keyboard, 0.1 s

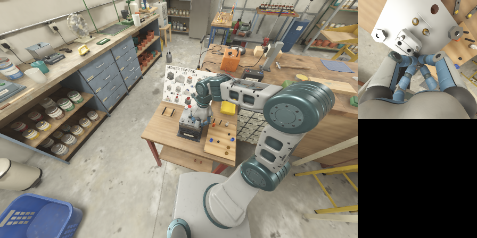R 116 575 405, 0 100 0, 93 0 -37, 15, tips 0 -12 154, 16 0 157, 0 22 158, -17 0 157. Base. Camera 748, 0 80 60, 100 0 0

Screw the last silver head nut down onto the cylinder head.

> e2 x15
